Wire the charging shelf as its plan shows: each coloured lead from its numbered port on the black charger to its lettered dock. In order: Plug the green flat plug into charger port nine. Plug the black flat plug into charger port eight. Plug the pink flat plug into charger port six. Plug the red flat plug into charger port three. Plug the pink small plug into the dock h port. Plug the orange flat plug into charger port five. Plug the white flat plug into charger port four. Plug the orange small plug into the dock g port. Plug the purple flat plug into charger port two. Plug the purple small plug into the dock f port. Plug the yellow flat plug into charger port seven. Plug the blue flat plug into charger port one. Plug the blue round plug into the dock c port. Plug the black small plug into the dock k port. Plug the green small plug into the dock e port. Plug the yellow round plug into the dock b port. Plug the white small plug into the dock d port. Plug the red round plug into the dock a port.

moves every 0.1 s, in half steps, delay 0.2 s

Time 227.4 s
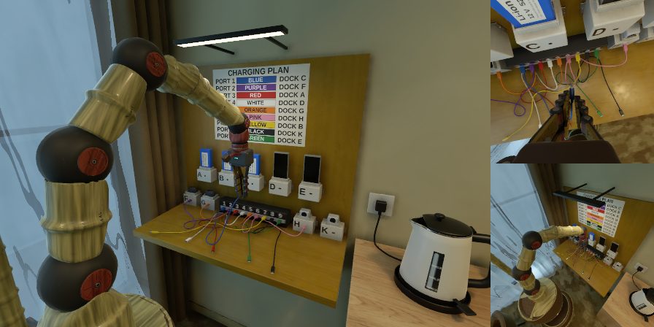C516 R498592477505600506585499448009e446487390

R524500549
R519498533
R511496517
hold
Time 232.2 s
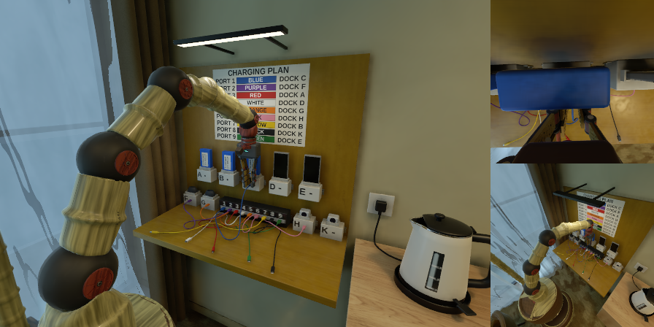C516 R506592497502600506590500455018e454496405

R498468489
R494442483
R482440460
R470460434500502500507
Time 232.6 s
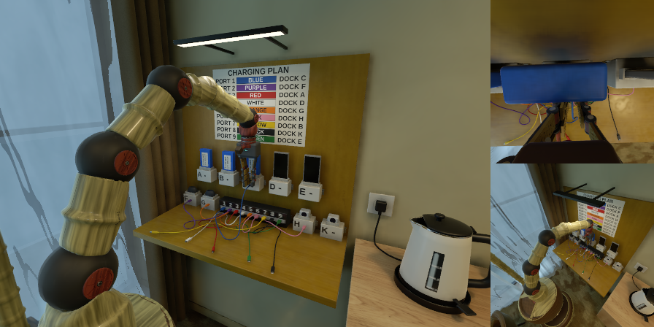C516 R506590497502600505589500455018e453495403

R466484413500514500500
R473504406500528500520
R492518417500544500500
R508526434500556500525
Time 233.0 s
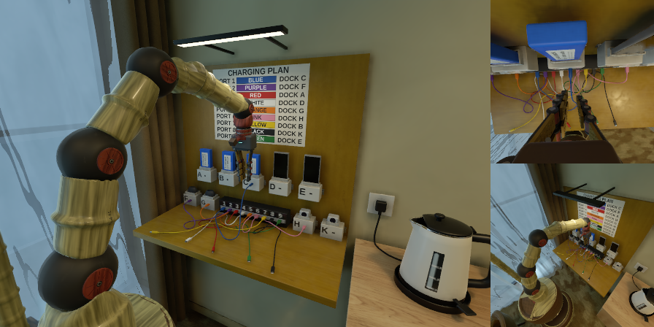C516 R500581484503600506588500452018e447487391

R517528444500560500500
R519526448500562500513
R520524449499562498500
R518526450501560497500
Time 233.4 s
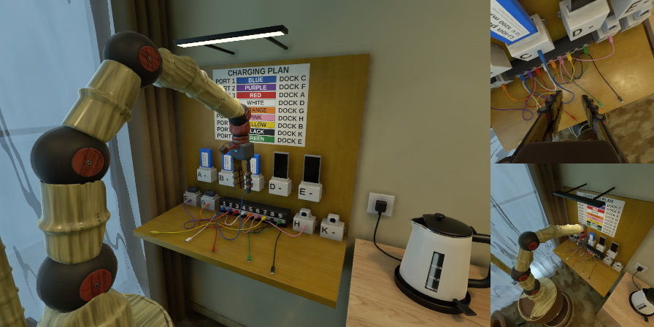C516 R500587469506600505563500422045e443483381

R519526452501560497500
R520524454501562497500
R522526456499562498500
R523526457499560498500
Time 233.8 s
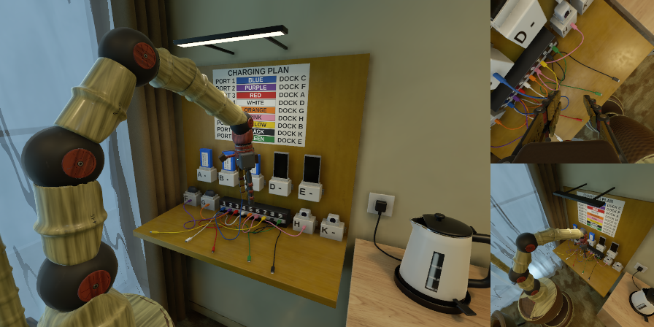C516 R505594457510600502516500401049e443483377

R520528457499560498500
R519526455498562497500
R520526454498562497500
R522526456498560497500
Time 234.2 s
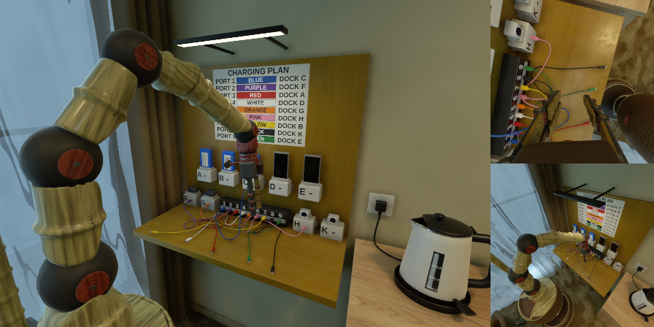C516 R510600448510599496470499405049e445484377

R522526456498560497500
R520526457499562498500
R520526457499562498500
R520526457498560497500
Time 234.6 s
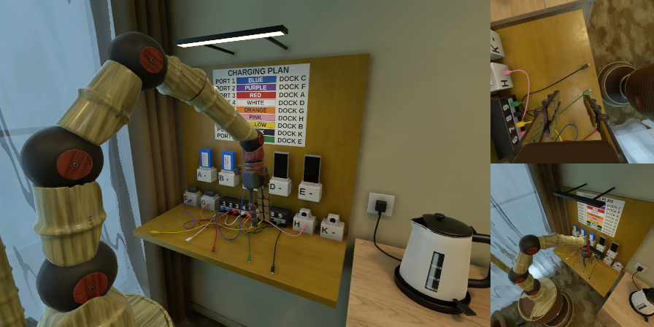C516 R514606440510599491435499424049e448485378

R519526455496560498500
R519526455497560499500
R520526457497560499500
R519528459497558499500
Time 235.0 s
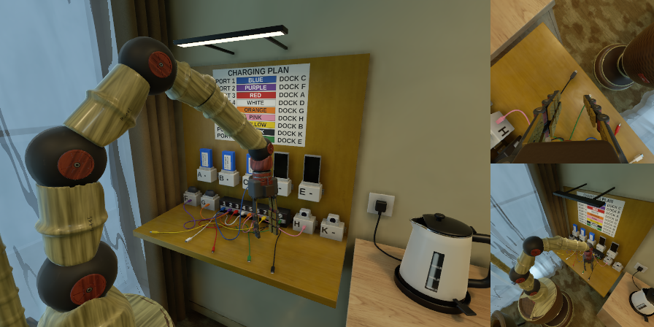C516 R519613430504599485406499467049e454488378

R517536468497550499500
R515544479497538499500
R509542492499522498500
R504534500499508498500
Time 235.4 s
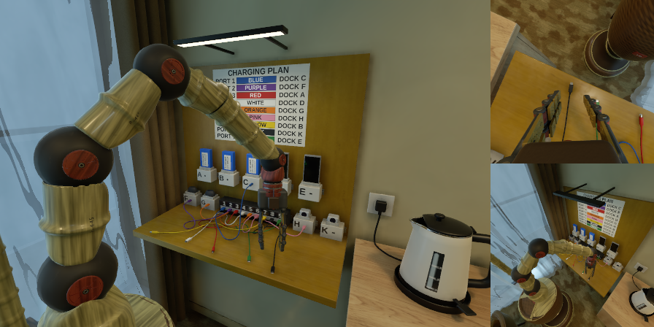C516 R523619422498598482400499504049e459490379

R499518503
hold
hold
R499496498
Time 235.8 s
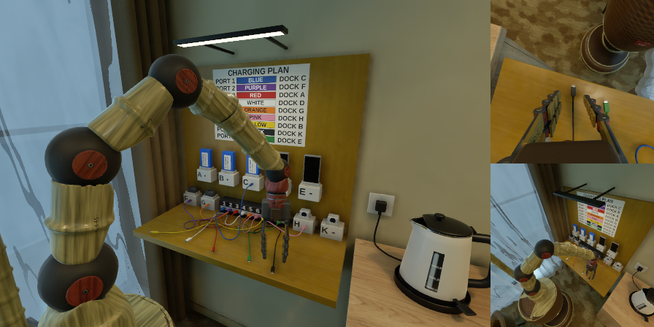C516 R525627422497598482401499514049e464494382

hold
hold
hold
hold
hold
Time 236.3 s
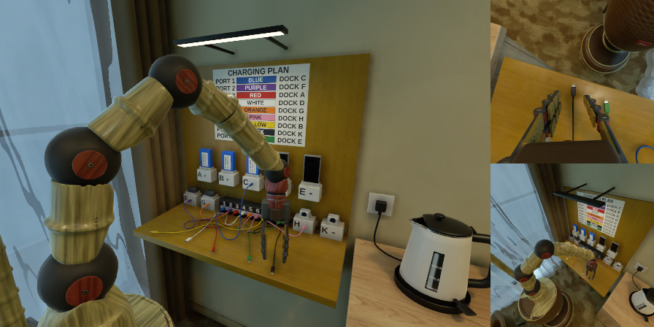C516 R525627422497598482401500514049e464494382

R497496499
R496496500
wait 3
R496518498502506499473
R494540499502512499500
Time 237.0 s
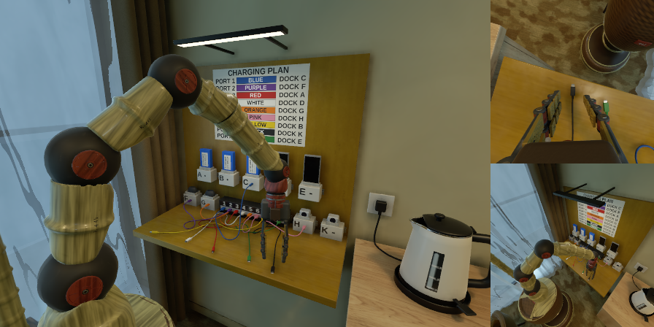C516 R524627422497598482401500514049e463494382

R494542499
R497528499
R497512499
R494506499500500500460
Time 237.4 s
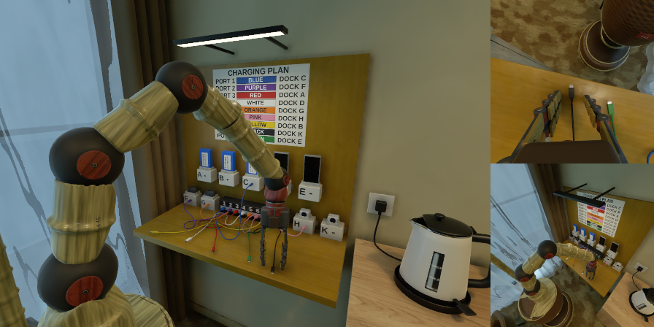C516 R524635422497598482402501519044e466497384

R494506499499500503462
R492506498
R492506498499500503500
hold
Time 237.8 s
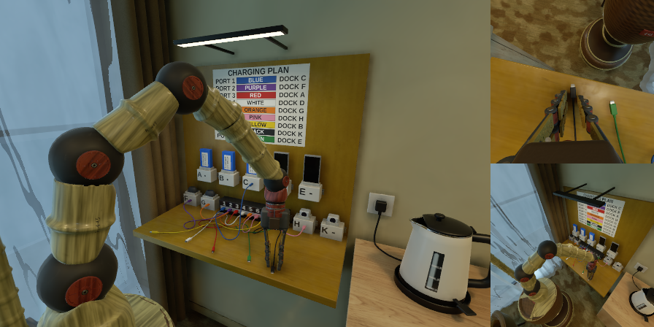C516 R525635422498598483402501519018e466497384

hold
hold
hold
hold
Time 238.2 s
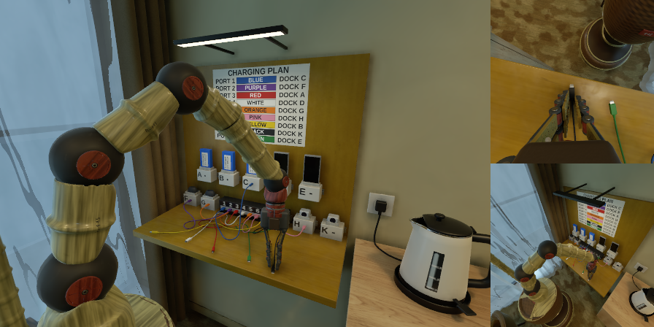C516 R524635422498598483402501520011e466497384

hold
R493474497
R493446497499496503500
R507428500500484500500
